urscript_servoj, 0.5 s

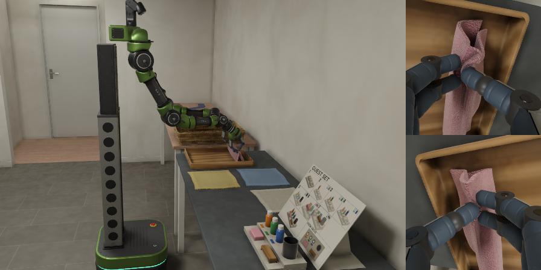R joints -15 22 65 -27 -37 -144, 708 -92 905, 26 0 -97, -96 10 -26, 0, tips 0 -3 142, 12 11 145, -12 11 144. L joints -14 21 67 -25 -36 -148, 709 107 908, 27 0 -96, 96 8 27, 0, tips 0 -3 142, 12 -20 146, -12 -20 146. Torso joints 748. Base. Camera 68 -2196 1632, 18 94 -28, 98 -18 3
servoj([-0.2658, 0.3852, 1.1397, -0.4734, -0.6428, -2.5216]) # right
rq_move(255) # right
set_thumb([0.000, -0.003, 0.142]) # right
set_index([0.012, 0.011, 0.145]) # right
set_middle([-0.012, 0.011, 0.144]) # right
servoj([-0.2386, 0.3745, 1.1640, -0.4333, -0.6368, -2.5866]) # left
rq_move(255) # left
set_thumb([0.000, -0.003, 0.142]) # left
set_index([0.012, -0.020, 0.146]) # left
set_middle([-0.012, -0.020, 0.146]) # left
set_torso([0.748])
set_base([0.000, 0.000, 0.0000])

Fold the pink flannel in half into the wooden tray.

servoj([-0.2875, 0.2746, 1.2110, -0.5752, -0.5776, -2.4097]) # right
set_thumb([0.000, 0.009, 0.135]) # right
set_index([0.012, -0.002, 0.140]) # right
set_middle([-0.012, 0.001, 0.140]) # right
servoj([-0.2588, 0.2597, 1.2379, -0.5335, -0.5641, -2.4773]) # left
set_thumb([0.000, -0.016, 0.134]) # left
set_index([0.012, -0.007, 0.141]) # left
set_middle([-0.012, -0.007, 0.141]) # left
